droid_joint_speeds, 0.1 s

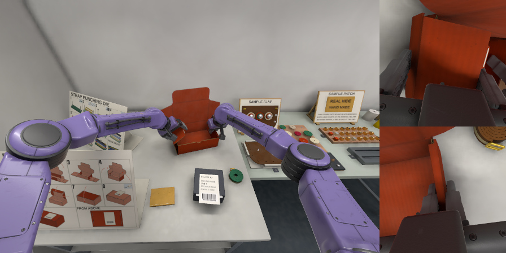R joints 83 21 87 52 -80 -69 38, 730 -154 50, 40 11 -91, 25 -97 -1, 13. L joints 108 17 49 71 -47 -35 66, 682 43 89, 41 -40 -82, 21 -84 51, 89. Torso joints 726. Base. Head -2 42. Camera 133 -3 629, 74 -3 -67, -4 -100 0

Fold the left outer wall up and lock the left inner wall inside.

[0.00, 0.02, 0.00, 0.02, 0.00, 0.01, 0.00, 0.92, -0.02, -0.06, 0.00, -0.05, 0.03, 0.02, 0.01, 0.06, 0.000, 0.000, 0.000, 0.00, 0.00, 0.00]
